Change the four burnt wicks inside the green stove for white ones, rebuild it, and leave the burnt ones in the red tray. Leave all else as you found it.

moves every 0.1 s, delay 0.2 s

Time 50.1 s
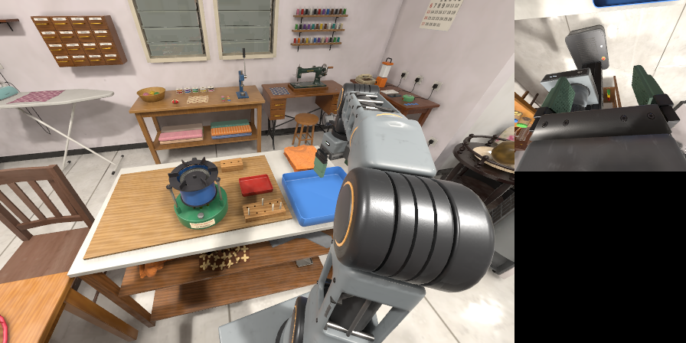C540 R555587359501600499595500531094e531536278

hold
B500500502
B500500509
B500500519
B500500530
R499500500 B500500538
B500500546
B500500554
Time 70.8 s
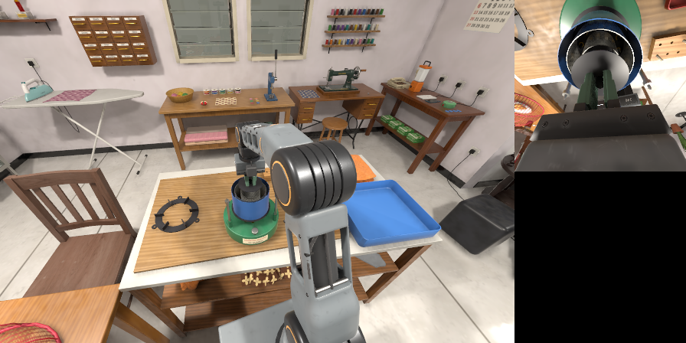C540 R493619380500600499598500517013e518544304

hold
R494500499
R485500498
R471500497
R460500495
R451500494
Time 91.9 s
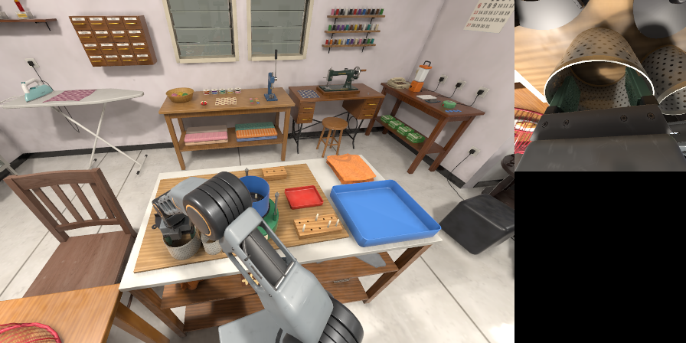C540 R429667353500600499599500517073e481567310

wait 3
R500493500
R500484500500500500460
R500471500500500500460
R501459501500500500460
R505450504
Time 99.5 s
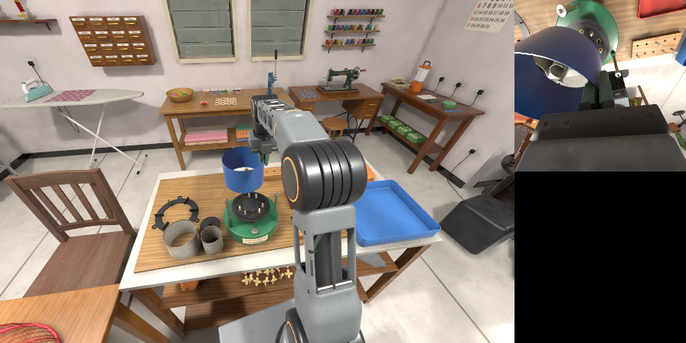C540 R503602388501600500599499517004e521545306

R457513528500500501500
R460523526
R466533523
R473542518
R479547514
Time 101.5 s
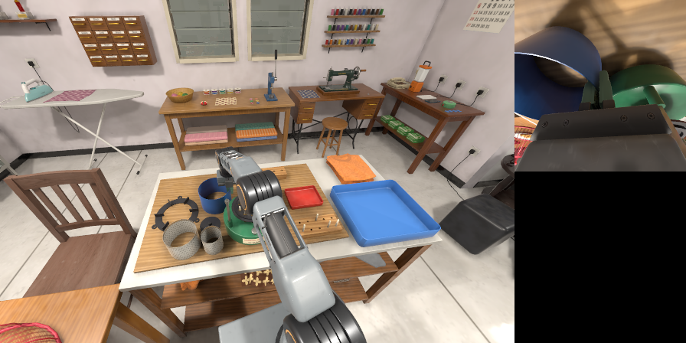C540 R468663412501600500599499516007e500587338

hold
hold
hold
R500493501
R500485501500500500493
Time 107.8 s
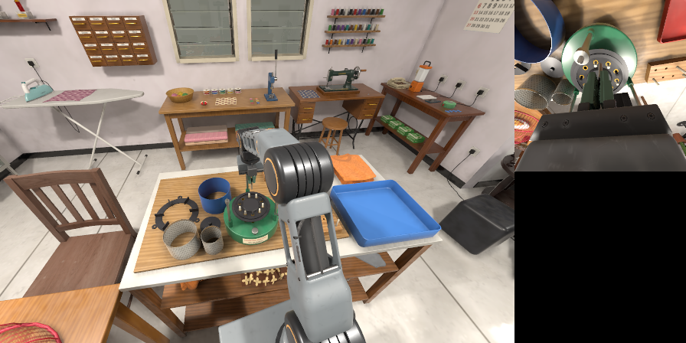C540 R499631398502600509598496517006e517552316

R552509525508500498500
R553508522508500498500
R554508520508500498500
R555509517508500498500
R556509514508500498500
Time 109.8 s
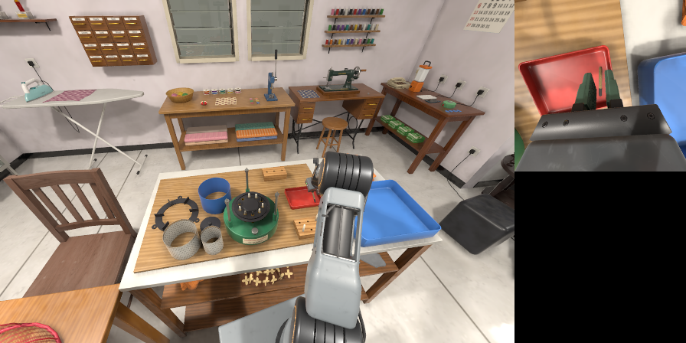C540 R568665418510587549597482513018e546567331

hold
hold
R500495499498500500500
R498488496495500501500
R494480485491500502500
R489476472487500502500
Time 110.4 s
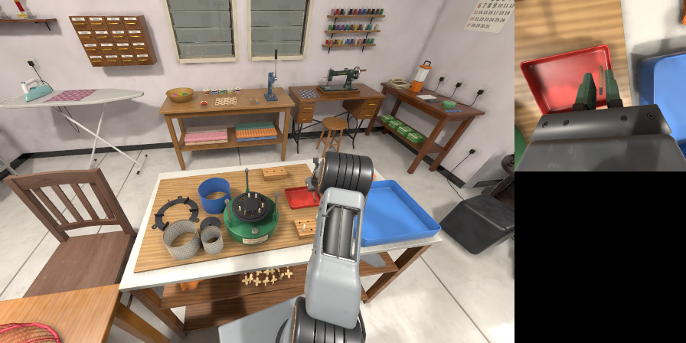C540 R567663417509588546598483513018e545566330

R483479460486500502500
R479485451487500503500
R478492447489500503500
R479495446490500502500
R478499445490500501500
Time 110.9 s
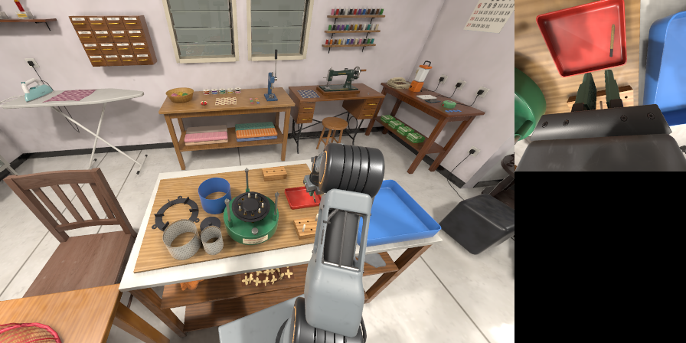C540 R560654399506596528598489516018e541556321

R477500446490500502500
R479504449489500502500
R482507455488500502500
R488509470489500502500
R493508483491500502500
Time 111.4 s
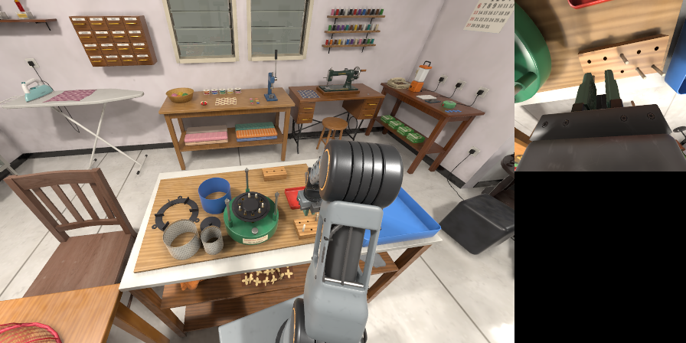C540 R549654372503599510598495517018e536546308

R498506493495500502500
R499502498498500501500
R500500500
hold
hold
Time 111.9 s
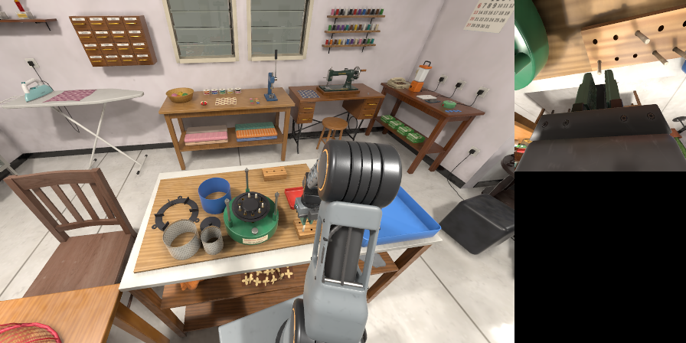C540 R546656365501600500598499517018e535546307

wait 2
R500504499
R499509499
R499514499
R499516500
R499513499
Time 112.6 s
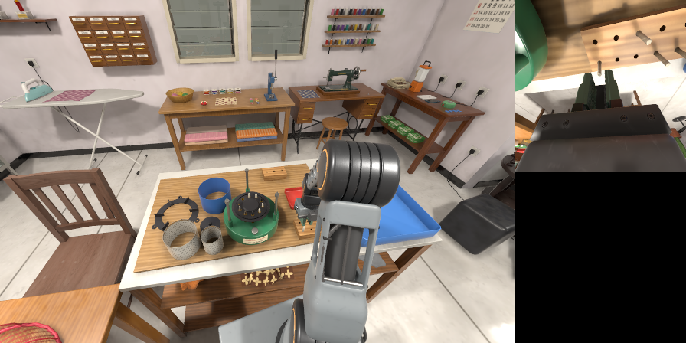C540 R546659365501600500598500517018e536547309

R500509500
R500505500
hold
hold
R500499500500500500482
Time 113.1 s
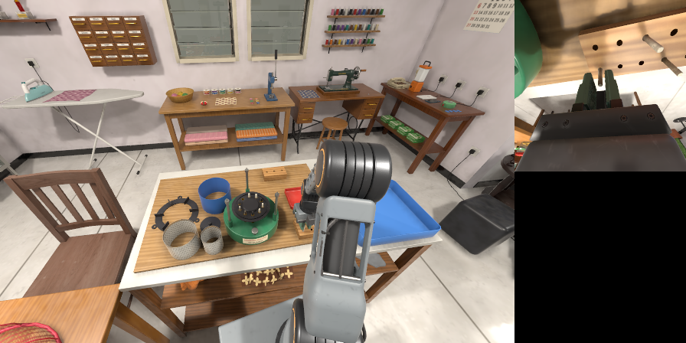C540 R546664365500600500598500517018e536549312

R500500500
hold
hold
hold
hold
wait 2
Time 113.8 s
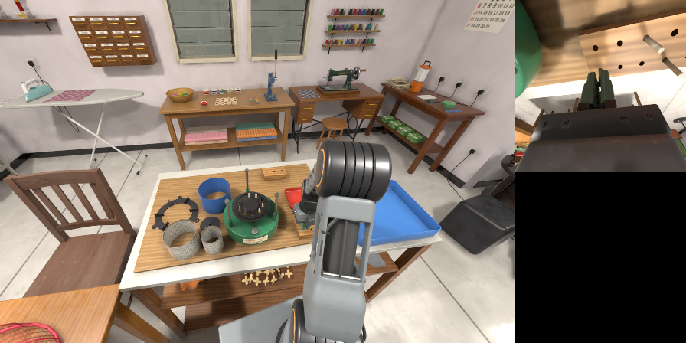C540 R546664365500600500598500517006e536549312

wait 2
R500495500
R500489500
R500481500
R500476500
R500479500
R500485500
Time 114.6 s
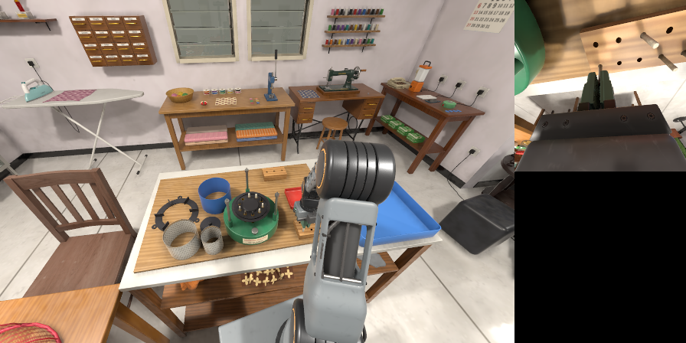C540 R546658365501600500598499517006e535546307

R500492501
hold
hold
hold
R499495500
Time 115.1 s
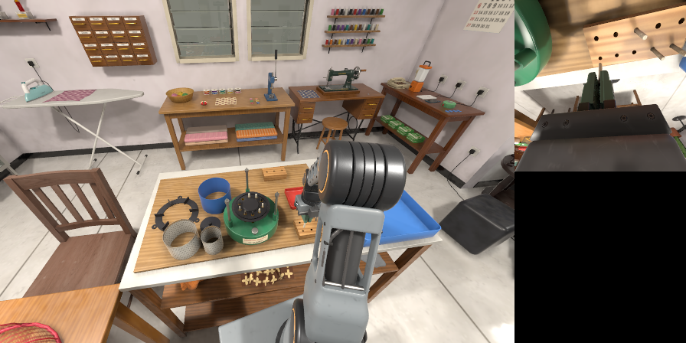C540 R546653365501600500598500517006e535544305

R498487501
R494477507
R488470513
R480470523
R474474531
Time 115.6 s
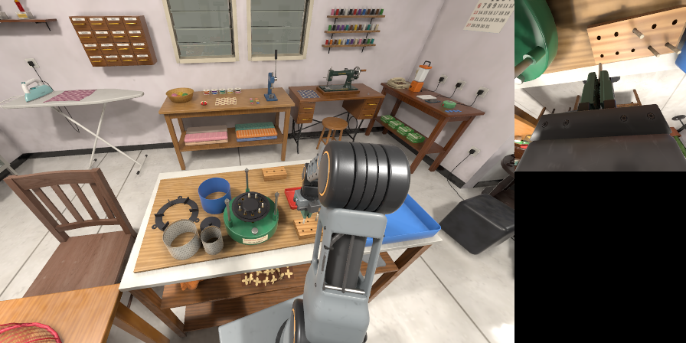C540 R543644368501600500598499517006e533543302

R469480536
R466485536
R462487533
R458487528
R454487520
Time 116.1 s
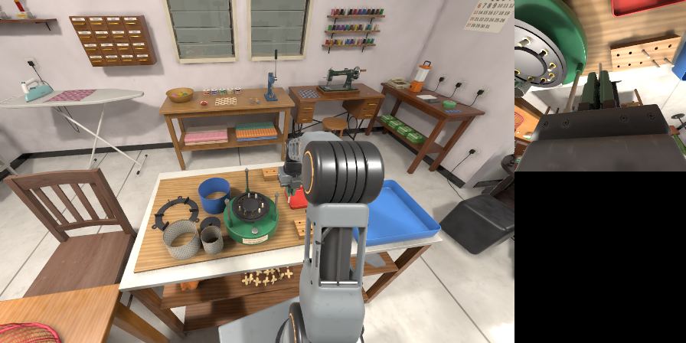C540 R529634383501600499598499517006e529545307

R451487513
R450488505500500501500
R450489499
R450495496
R453502495
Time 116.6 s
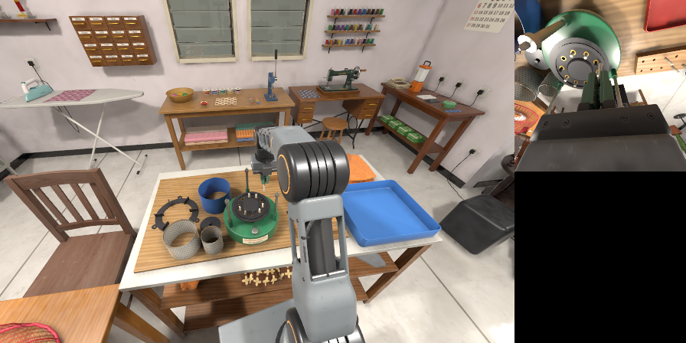C540 R504628391501600500599499517006e521549313

R464513496
R476521497
R489521499
R497516500
hold
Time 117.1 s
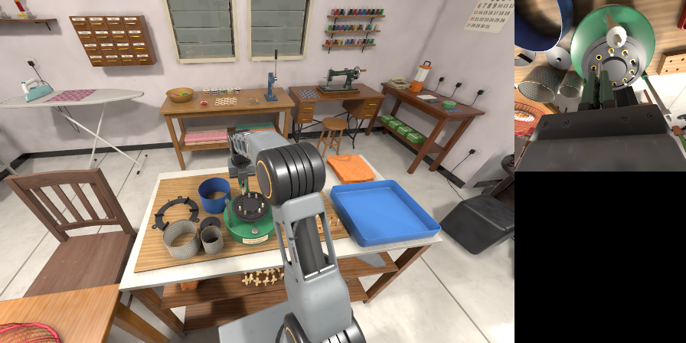C540 R485633389501600500599499517006e512552315

R501502500
hold
R500500500
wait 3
R500503501
R500507501
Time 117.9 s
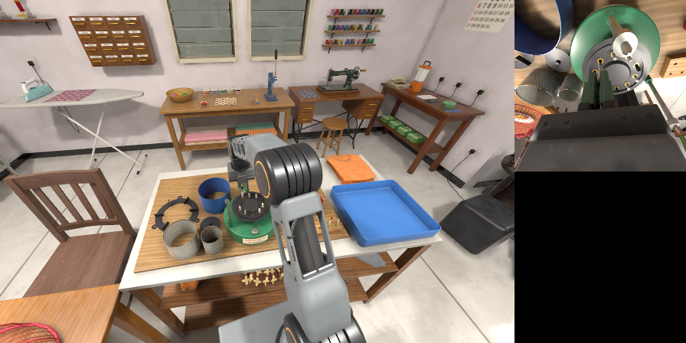C540 R484636390501600500599500517006e511553316

R500510501
R501512500
R501516500
R500521500
R500523500
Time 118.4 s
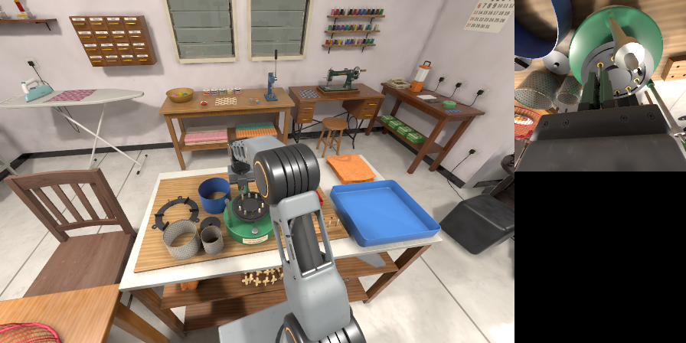C540 R485640390500600500598500517006e511555318

R500521500
R500517500
R501514500
hold
hold
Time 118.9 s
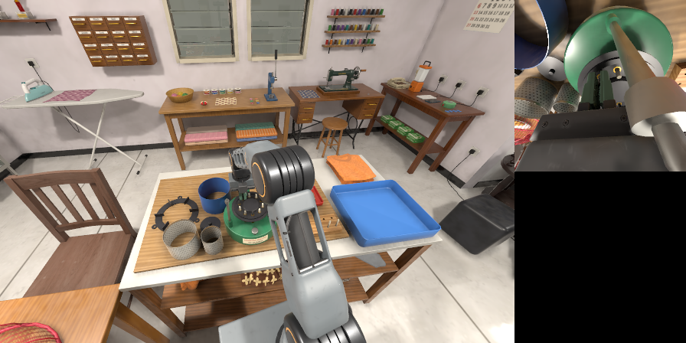C540 R485649390500600500598500517006e510558321

R500503500
R500502500499500499510
R500501500
R501501500500500500500
hold
R500500500
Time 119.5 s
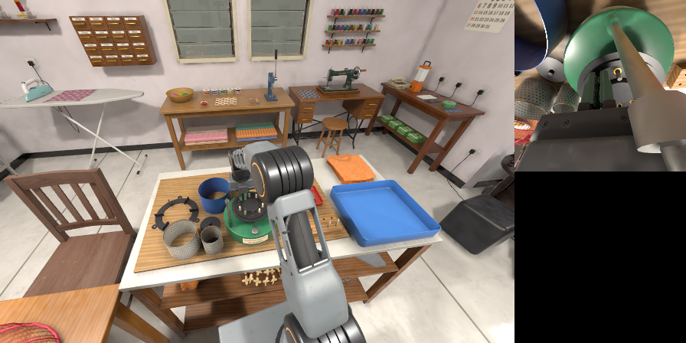C540 R485649390501600499598499517006e510558321

hold
hold
hold
R500496500
R500491500
R499486497
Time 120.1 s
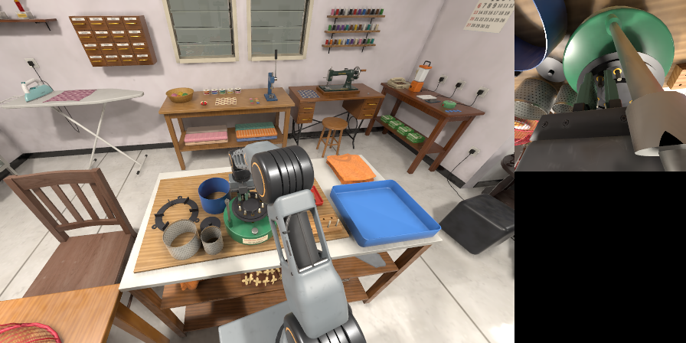C540 R485649390501600499598499517016e510558321

R497483493
R495485486
R493489481
R493495483
R495499489
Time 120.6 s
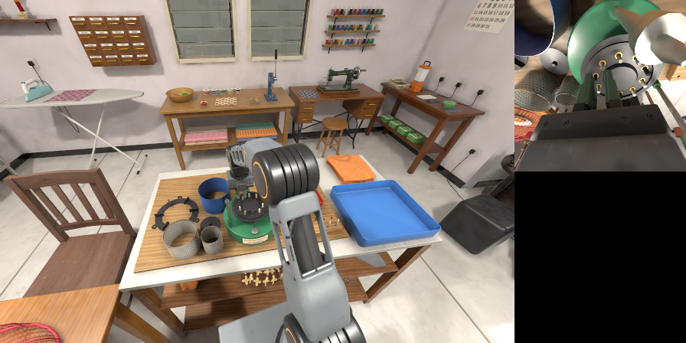C540 R483642386501600500598499517016e510554317

hold
hold
hold
R500500500
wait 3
R500504500
R500509499
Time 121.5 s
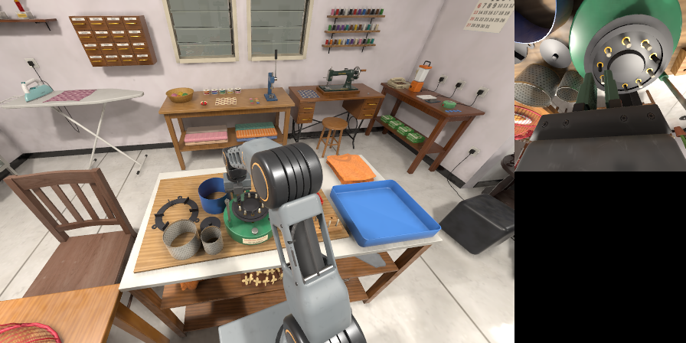C540 R481641382501600500598499517016e510552313

R500513499
R500515500
R501514500
R501510500
R500505500
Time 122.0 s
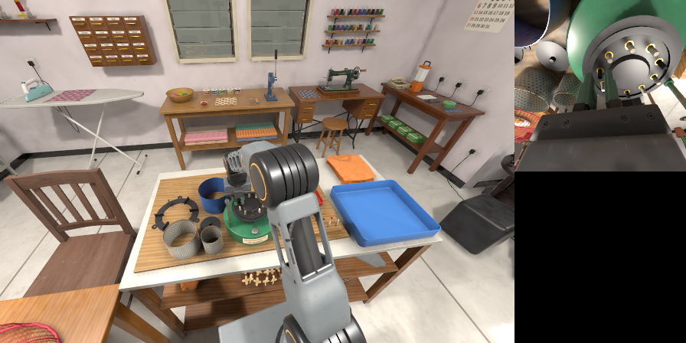C540 R481647381501600499598499517016e509553315

hold
hold
R500500500500500500484
hold
hold
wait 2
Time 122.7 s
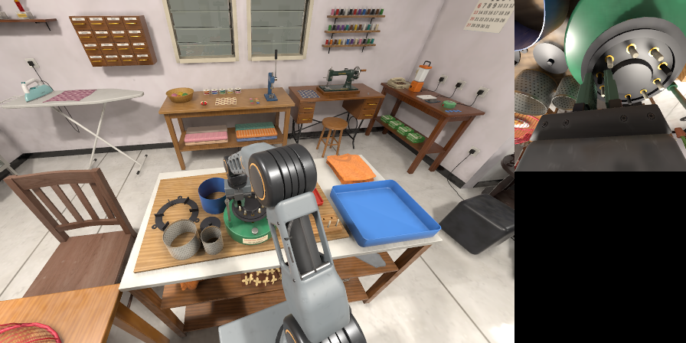C540 R481649381501600500598499517015e509554316

hold
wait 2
R500495500
R500489500
R500480500
R500473500
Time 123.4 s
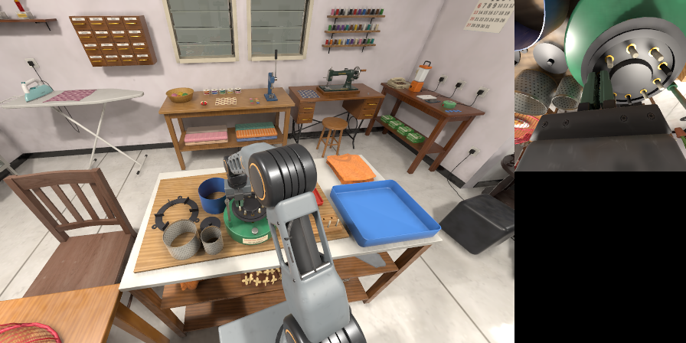C540 R481649381501600499598499517006e509554316

R500468500
R500464500
R500469500
R500479500
R500495500
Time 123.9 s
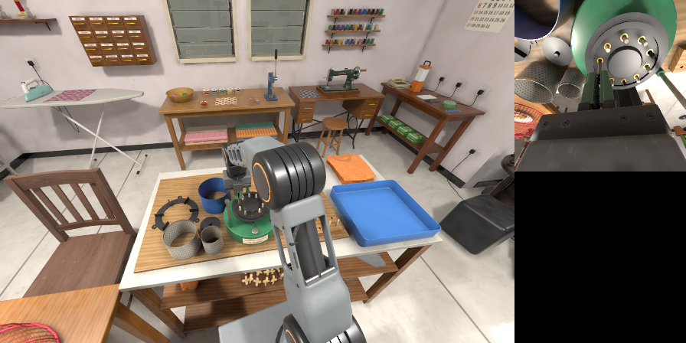C540 R481634382501600500599499517006e512549310

hold
hold
hold
R505498503503500499500
R511496506506500499500
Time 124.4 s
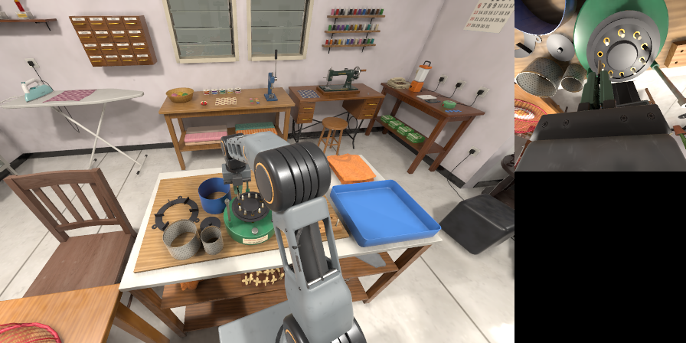C540 R481631381501600500599499517006e512549310

R525497511507500499500
R538499516508500498500
R547501520507500498500
R551503522507500498500
R552505522506500499500
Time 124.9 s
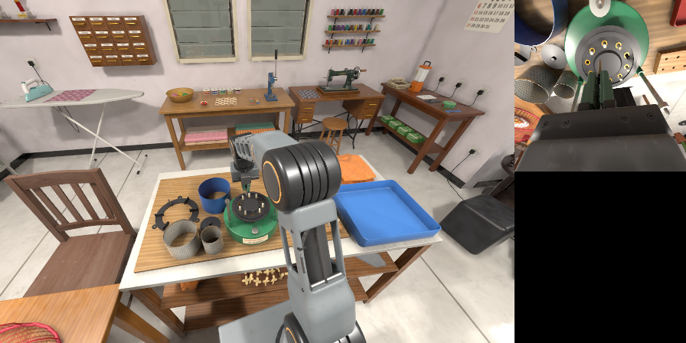C540 R494630387503599511598495517006e517547308

R553505522505500499500
R553505522505500499500
R553506522505500498500
R552508522506500498500
R552511522507500498500
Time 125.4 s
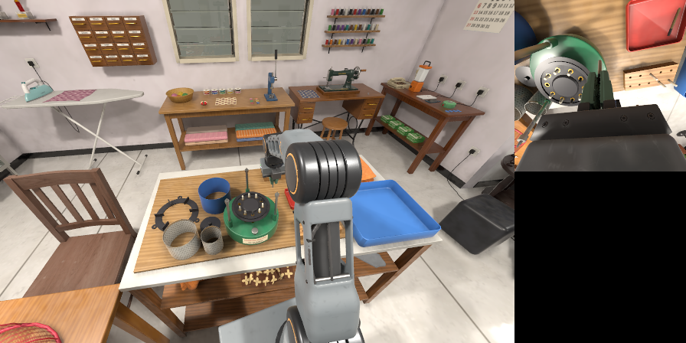C540 R518632397504598519598493517006e524548311

R551516522508500498500
R549520521508500498500
R545527520509501498500
R541533518510500498500
R532540515511500498500
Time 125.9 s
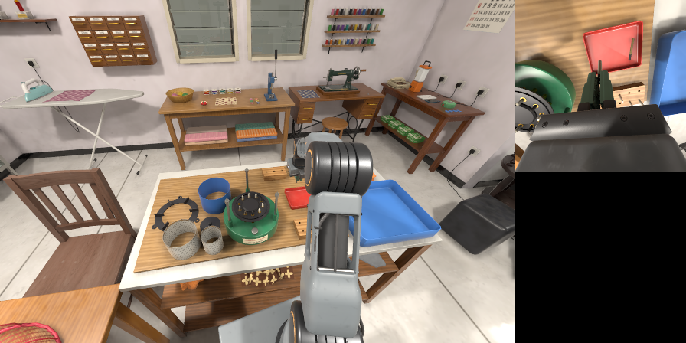C540 R546639408507595531598488516006e534553318

R523544511510500498500
R513539506508500498500
R506531503506500499500
R501520501
R499513500501500500512
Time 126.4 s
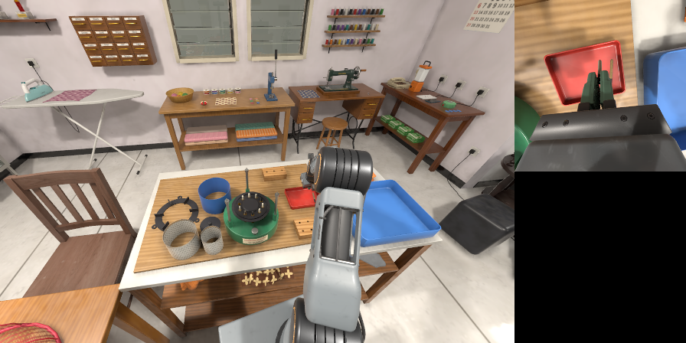C540 R561660415510588547597482513006e542564328

R499506500
R499503500
hold
hold
hold
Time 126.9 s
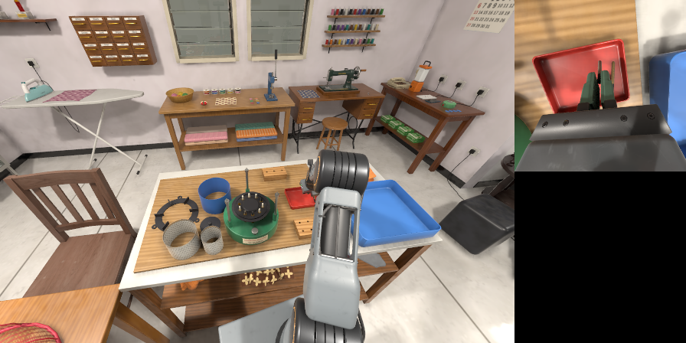C540 R561665415510587549597482513012e542565330

hold
hold
R500495499498500500500
R500490495494500501500
R500484486490500502500
R501481475486500503500
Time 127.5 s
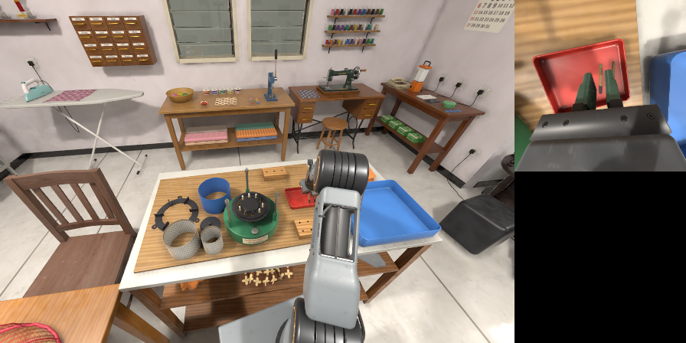C540 R561665415510587548597482513018e542565330

R501482462485500503500
R501486453485500503500
R501491447486500502500
R502494447487500502500
R502498451487500502500
